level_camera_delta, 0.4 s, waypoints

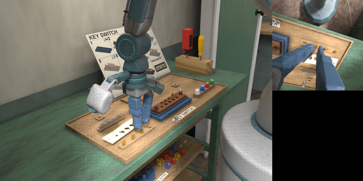R -15 391 636, 0 100 0, -68 0 -73, 13. Camera 442, -2 40 92, 100 6 0

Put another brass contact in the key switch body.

R502525501499500501507
